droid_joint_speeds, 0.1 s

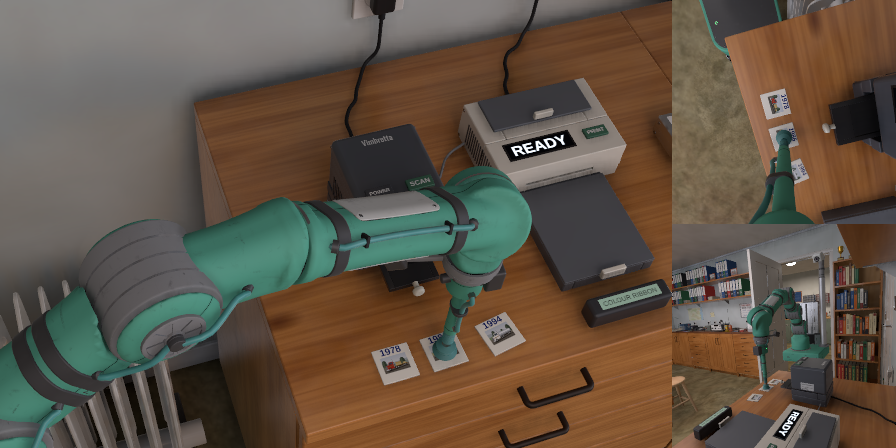R joints -10 48 1 64 -23 80 -8, 740 115 3, 0 0 -100, 9 100 0, 0. Torso joints 494. Camera 351 -416 1171, 22 53 -82, 95 -32 5

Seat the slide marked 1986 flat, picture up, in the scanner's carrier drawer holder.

[0.00, 0.01, 0.00, -0.01, 0.01, 0.01, -0.01, 0.00, 0.000]
